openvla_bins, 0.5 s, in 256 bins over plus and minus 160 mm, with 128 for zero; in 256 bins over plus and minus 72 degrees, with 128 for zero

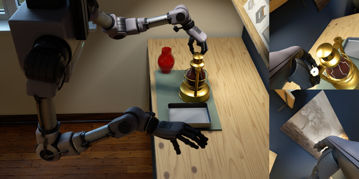R 195 197 1241, 63 75 18, 68 -43 -59, 96, tips 15 -12 123, 26 105 124, 5 106 125, -16 106 122, -40 102 103. L 316 -188 1838, 1 78 62, -88 -28 37, 21, tips 15 -32 123, 22 -67 125, 5 -68 125, -11 -40 64, -27 -38 58. Base. Camera 1230, -2 -78 -62

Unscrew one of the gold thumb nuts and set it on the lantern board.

128 128 128 128 128 128 255 128 128 128 128 128 128 128 128 128 128 128 128 128 128 128 130 127 128 125 45 62 15 128 128 128 128 129 128 128 128 128 128 127 124 128 128 126 128 128 128
